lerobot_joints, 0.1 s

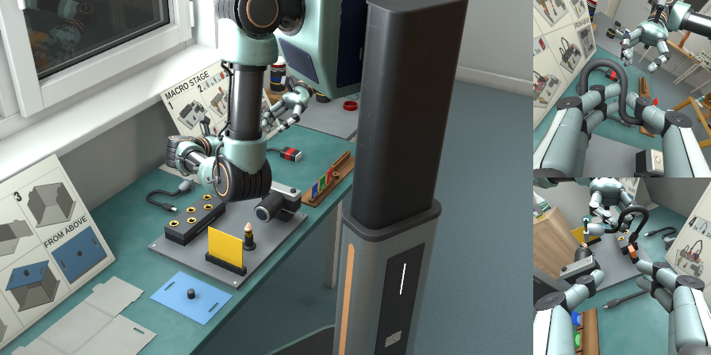R joints 21 1 54 62 -102 -6, 442 -47 897, -31 86 -41, 94 22 -25, 39, tips 0 -31 145, 12 26 146, -12 26 146. L joints -15 9 92 84 -64 22, 409 89 902, 37 -87 -33, -77 -48 42, 3, tips 0 12 144, 12 -9 145, -12 -7 146. Torso joints 841. Base. Camera -880 777 1744, 72 -43 -55, -52 -86 0
{"right_j1.pos": 21.3, "right_j2.pos": 1.2, "right_j3.pos": 54.0, "right_j4.pos": 62.3, "right_j5.pos": -101.7, "right_j6.pos": -6.3, "right_grip.pos": 31, "right_thumb_x.pos": 0.0, "right_thumb_y.pos": -30.9, "right_thumb_z.pos": 145.5, "right_index_x.pos": 11.5, "right_index_y.pos": 25.5, "right_index_z.pos": 146.5, "right_middle_x.pos": -11.5, "right_middle_y.pos": 25.5, "right_middle_z.pos": 146.5, "left_j1.pos": -14.7, "left_j2.pos": 9.3, "left_j3.pos": 92.3, "left_j4.pos": 83.7, "left_j5.pos": -64.1, "left_j6.pos": 21.7, "left_grip.pos": 3, "left_thumb_x.pos": 0.0, "left_thumb_y.pos": 12.1, "left_thumb_z.pos": 144.1, "left_index_x.pos": 11.5, "left_index_y.pos": -9.3, "left_index_z.pos": 145.4, "left_middle_x.pos": -11.5, "left_middle_y.pos": -7.5, "left_middle_z.pos": 145.7, "t1.pos": 840.7, "forward.pos": 0.0, "left.pos": 0.0, "turn_left.pos": 0.0}

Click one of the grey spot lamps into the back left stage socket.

{"right_j1.pos": 20.3, "right_j2.pos": -0.8, "right_j3.pos": 52.6, "right_j4.pos": 62.7, "right_j5.pos": -99.5, "right_j6.pos": -4.6, "right_grip.pos": 25, "right_thumb_x.pos": 0.0, "right_thumb_y.pos": -23.9, "right_thumb_z.pos": 144.5, "right_index_x.pos": 11.5, "right_index_y.pos": 21.5, "right_index_z.pos": 145.5, "right_middle_x.pos": -11.5, "right_middle_y.pos": 21.5, "right_middle_z.pos": 145.5, "left_j1.pos": -14.1, "left_j2.pos": 3.8, "left_j3.pos": 88.4, "left_j4.pos": 89.1, "left_j5.pos": -68.9, "left_j6.pos": 7.4, "left_grip.pos": 0, "left_thumb_x.pos": 0.0, "left_thumb_y.pos": -10.9, "left_thumb_z.pos": 131.3, "left_index_x.pos": 11.5, "left_index_y.pos": 8.1, "left_index_z.pos": 137.1, "left_middle_x.pos": -11.5, "left_middle_y.pos": 9.9, "left_middle_z.pos": 136.8, "t1.pos": 840.8, "forward.pos": 0.0, "left.pos": -0.2, "turn_left.pos": 0.0}
